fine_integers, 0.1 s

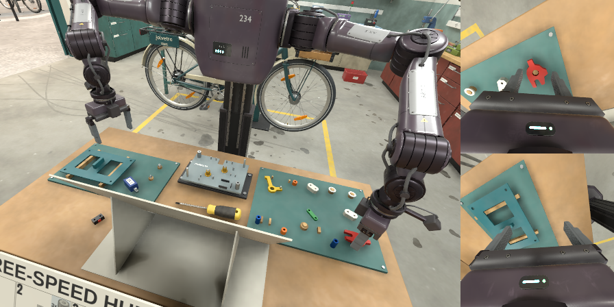R 350 -352 96, -1 0 -100, -94 34 1, 110. L 486 469 32, 0 0 -100, 87 -49 0, 60. Base. Camera 905 165 548, -78 -14 -61, -24 97 8
34966,-35175,9584,17996,-25717,-81,11000,48629,46880,3236,-27063,-15891,-17,5970,0,0,0

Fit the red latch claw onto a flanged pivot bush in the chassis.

34962,-35165,9590,17997,-25720,-89,11000,48656,46921,2456,-27068,-15895,-31,5970,-3,-17,3
